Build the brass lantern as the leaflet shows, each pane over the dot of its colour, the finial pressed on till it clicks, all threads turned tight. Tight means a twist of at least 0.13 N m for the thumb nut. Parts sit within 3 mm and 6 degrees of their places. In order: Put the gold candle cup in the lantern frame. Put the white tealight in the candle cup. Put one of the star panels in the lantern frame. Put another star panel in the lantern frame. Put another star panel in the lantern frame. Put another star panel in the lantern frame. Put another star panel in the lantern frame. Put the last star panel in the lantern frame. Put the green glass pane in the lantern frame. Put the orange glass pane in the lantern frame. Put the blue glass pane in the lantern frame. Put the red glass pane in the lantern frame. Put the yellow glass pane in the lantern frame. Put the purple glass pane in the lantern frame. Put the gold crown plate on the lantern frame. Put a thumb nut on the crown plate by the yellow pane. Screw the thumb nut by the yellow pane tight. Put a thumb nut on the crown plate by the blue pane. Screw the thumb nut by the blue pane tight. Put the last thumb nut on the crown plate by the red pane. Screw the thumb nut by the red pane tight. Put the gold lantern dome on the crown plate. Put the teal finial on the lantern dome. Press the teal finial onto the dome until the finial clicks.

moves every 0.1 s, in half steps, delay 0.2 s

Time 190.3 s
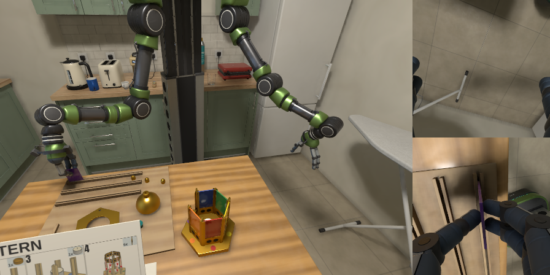C533 R366636395497599514479485597000t500492645i512508646m488508647e418597468 L630660451500600500455500589126t500575645i512426647m488426647e581577494

Ri500488495
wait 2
R510468498500498500500
R524442493500494500500
R559422478498486500500
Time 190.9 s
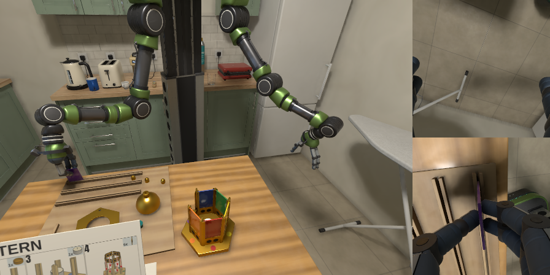C533 R366636395497599515479485597000t500492644i512507646m488507646e418597468 L630660451500600500455500589126t500575645i512426647m488426647e581577494

R597424467498476500500
R627432457498468500500
R641440450498462498500
R647446448500460498500
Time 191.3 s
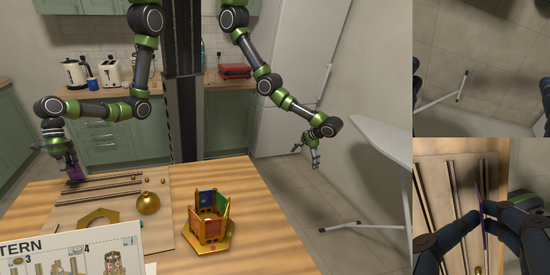C533 R375625391496599513471486595000t500492644i512507646m488507646e420597466 L630660451500600500455500589126t500575645i512426647m488426647e581577494

R647450448498460498500
R649452448498460498500
R649454448498460496500
R649454446498460496500
